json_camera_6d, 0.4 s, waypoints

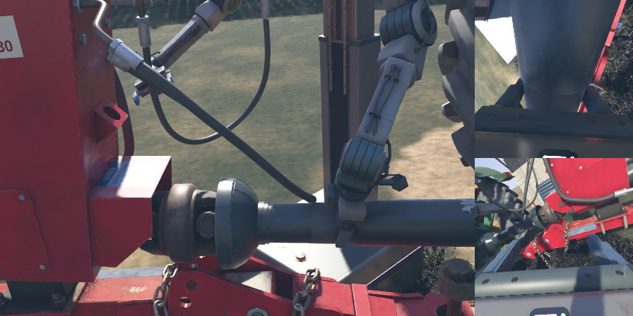R -263 -206 1688, 15 47 -87, -88 46 10, 110. L 215 137 1132, -5 64 77, -6 77 -64, 85. Camera 1315, -9 -90 -42
{"right": {"position": [-0.263, -0.206, 1.688], "rotation": [-0.450, -0.751, -0.484, -0.880, 0.464, 0.099], "gripper": 0.110}, "left": {"position": [0.215, 0.137, 1.132], "rotation": [0.997, 0.080, -0.003, -0.063, 0.768, -0.638], "gripper": 0.085}}

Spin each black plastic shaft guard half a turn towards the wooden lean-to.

{"right": {"position": [-0.262, -0.206, 1.689], "rotation": [-0.449, -0.752, -0.483, -0.881, 0.463, 0.099], "gripper": 0.110}, "left": {"position": [0.216, 0.136, 1.134], "rotation": [0.997, 0.071, -0.005, -0.058, 0.774, -0.630], "gripper": 0.110}}
